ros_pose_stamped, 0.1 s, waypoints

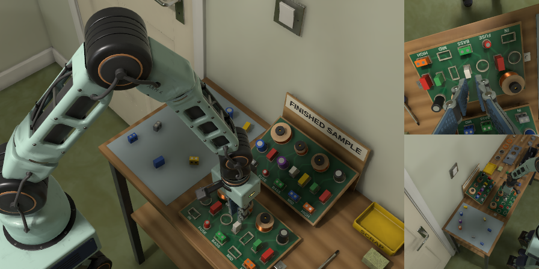R 409 -213 91, 11 0 -99, 0 100 0, 17. Base. Camera -57 -614 1131, 42 48 -77, 74 -67 -1
pose: {position: {x: 0.4085, y: -0.2131, z: 0.0907}, orientation: {x: 0.000, y: 0.999, z: 0.002, w: 0.053}}
gripper: {position: 0.0170}
base: {forward: 0.0000, left: 0.0000, turn_left: 0.000}

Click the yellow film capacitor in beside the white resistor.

pose: {position: {x: 0.4612, y: -0.1684, z: 0.1246}, orientation: {x: -0.032, y: 0.998, z: 0.003, w: 0.054}}
gripper: {position: 0.0279}
base: {forward: 0.0003, left: 0.0000, turn_left: -0.001}
